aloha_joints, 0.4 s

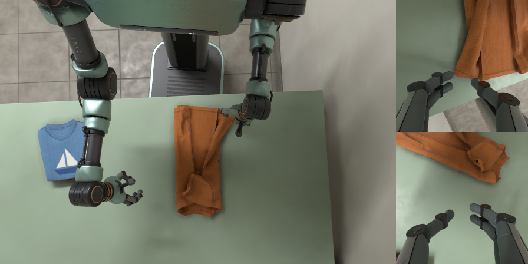R joints 24 -4 76 19 -100 -25, 547 -123 127, 0 37 -93, 87 46 19, 28, tips 0 -23 146, 12 22 147, -12 22 147. L joints -28 5 122 14 -92 80, 273 212 59, 2 -17 -99, -23 -96 16, 32, tips 0 25 145, 12 -24 147, -12 -24 147. Torso joints 845. Base. Camera 411 83 1215, -6 0 -100, -7 100 1
[-0.482, 0.081, 2.129, 0.242, -1.612, 1.396, 0.26, 0.000, 0.025, 0.145, 0.012, -0.024, 0.147, -0.012, -0.024, 0.147, 0.427, -0.065, 1.332, 0.328, -1.738, -0.435, 0.22, 0.000, -0.023, 0.146, 0.012, 0.022, 0.147, -0.012, 0.022, 0.147, 0.845, 0.000, 0.000, 0.000]

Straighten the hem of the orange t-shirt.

[-0.464, 0.057, 2.020, 0.221, -1.527, 1.361, 0.26, 0.000, 0.024, 0.145, 0.012, -0.024, 0.147, -0.012, -0.023, 0.147, 0.427, -0.065, 1.332, 0.328, -1.738, -0.435, 0.22, 0.000, -0.023, 0.146, 0.012, 0.022, 0.147, -0.012, 0.022, 0.147, 0.845, 0.000, 0.000, 0.000]
